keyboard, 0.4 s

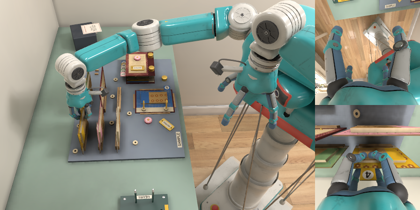R -235 776 630, 1 100 0, -67 1 -75, 11, tips 0 -11 124, 12 0 123, 0 14 123, -14 0 124. L 221 486 432, 0 100 0, -66 0 75, 126, tips 0 73 123, 73 0 123, 0 -73 123, -73 0 123. Base. Camera 883, 2 75 66, 100 -3 0

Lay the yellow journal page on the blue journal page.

R> r17 x11 thumb 0 2 -1 index -4 0 -3 middle 0 -5 -3 ring 3 0 -3
